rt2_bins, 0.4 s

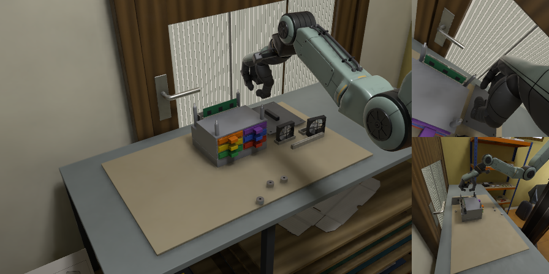R 764 83 153, 8 1 -100, 98 16 8, 10, tips 22 35 128, 24 77 130, 8 52 88, -13 48 79. Base. Camera -179 491 654, 82 -22 -53, -29 -95 -6

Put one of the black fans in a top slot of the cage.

0 97 77 84 126 141 139 233 128 128 128 128 128 128 128 128 128 128 128 128 128 128 128
